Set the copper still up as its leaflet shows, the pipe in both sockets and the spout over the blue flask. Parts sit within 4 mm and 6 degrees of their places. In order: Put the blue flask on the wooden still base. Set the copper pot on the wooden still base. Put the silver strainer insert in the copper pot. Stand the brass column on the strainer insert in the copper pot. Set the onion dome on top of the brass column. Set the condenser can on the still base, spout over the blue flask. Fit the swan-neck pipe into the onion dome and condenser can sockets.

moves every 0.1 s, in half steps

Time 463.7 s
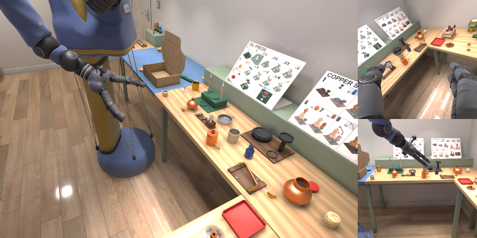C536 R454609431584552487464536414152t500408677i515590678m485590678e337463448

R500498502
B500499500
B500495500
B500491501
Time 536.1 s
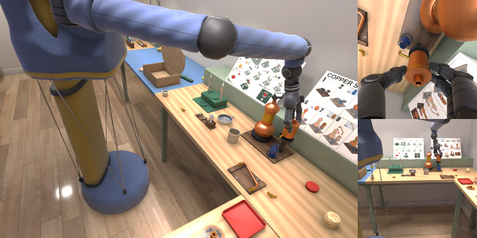C536 R639644443526594479565499576049t500465676i515537678m485536678e525538409

hold
hold
hold
R498498502
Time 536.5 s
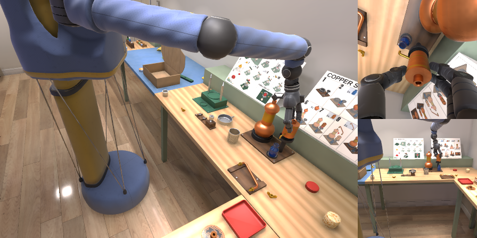C536 R640645444526594479565499576049t500465676i515537678m485536678e525538409

R498500502
R496502503
R496504503
R496504503
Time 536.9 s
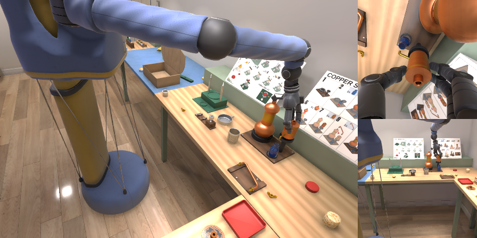C536 R640646444526594479565499576049t500465676i515537678m485536678e525539409

R496504503
R496504503
R496504503
R498504502
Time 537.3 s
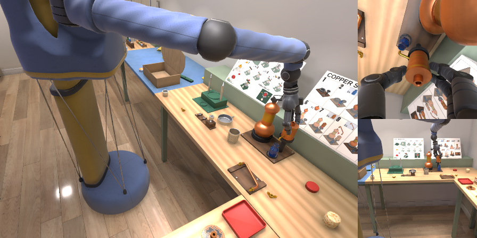C536 R640648444526594479565499576049t500465676i515537678m485536678e525540410

R498504502
R498504502
R498508502
R498504502e506504513
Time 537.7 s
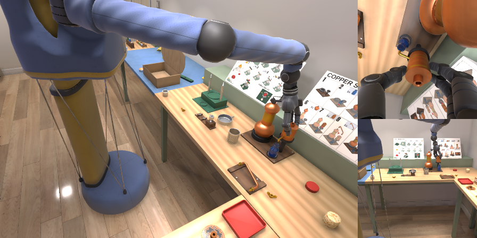C536 R640649444526594479565499576049t500465676i515537678m485535678e525541410

R498496502e504508510
Re503510508
hold
hold
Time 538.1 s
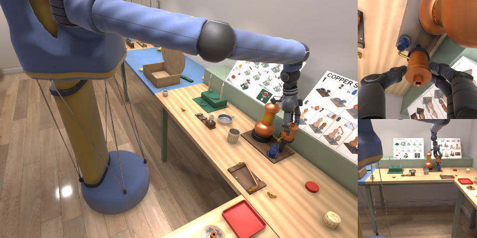C536 R640649444526594479565499576049t500465676i515537678m485536678e525541410

hold
hold
R496494503
hold
hold
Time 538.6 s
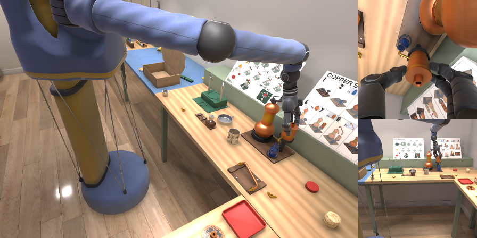C536 R640649444526594479565499576049t500465676i515537678m485536678e525541410

hold
R498496502t500513497i500489498m500490498
Rt500503500i500497500m500498500
Rt500499500i500501500m500501500
Rt500498500i500502500m500502500
Rt500497500i500504500m500503500
Rt500497500i500504500m500504500
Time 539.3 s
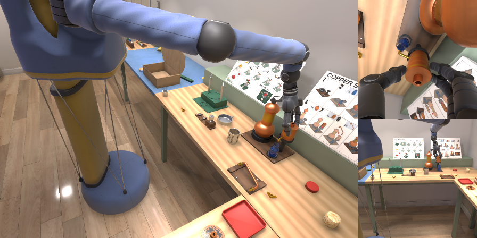C536 R640649444526594479565499576054t500462677i515539678m485538678e525541410

Rt500497500
Rt500497500i500501500
hold
Rt500498500i500499500
R494490503t500495500i500503500m500504500
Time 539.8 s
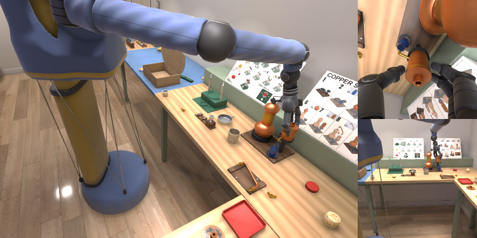C536 R640649444526594479565499576060t500459677i515542678m485541678e525541410

R491472505
R483448509500502502500t500507500i500494500m500493500
R475418510502506502500t500512500i500488500m500488500e499446492
R461408498507512503500t500512500i500488500m500488500
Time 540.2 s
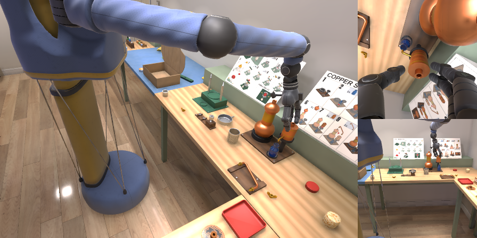C536 R637640445525595479567499575054t500461677i515539678m485538678e524535408

R437430461509518505500t500512500i500487500m500488500
R416472428511524508500t500504499i500497499m500497499
R409504409513530508500t500501500i500499500m500499500
R411526411516532510500t500502499i500498499m500498499
